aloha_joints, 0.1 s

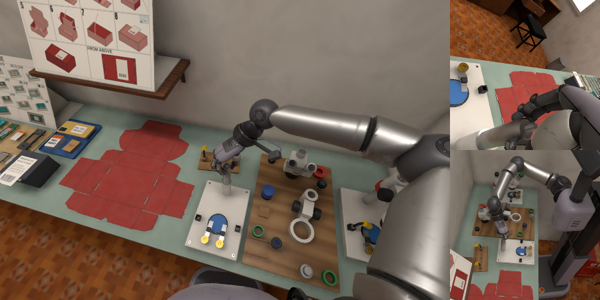R joints 102 37 73 104 -51 -57 -61, 405 23 200, 0 -1 -100, -39 92 -1, 18, tips 10 23 104, 21 52 105, 5 55 105, -8 34 50. Torso joints 819. Base. Camera 124 5 682, 59 5 -81, 8 -100 0
[1.783, 0.645, 1.271, 1.817, -0.892, -0.988, -1.057, 0.22, 0.010, 0.023, 0.104, 0.021, 0.052, 0.105, 0.005, 0.055, 0.105, -0.008, 0.034, 0.050, 0.819, 0.000, 0.000, 0.000]

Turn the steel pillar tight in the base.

[1.998, 0.707, 1.041, 2.044, -1.140, -0.602, -0.380, 0.03, 0.015, 0.040, 0.099, 0.019, 0.044, 0.103, 0.005, 0.046, 0.103, -0.008, 0.034, 0.048, 0.819, 0.000, 0.000, 0.000]
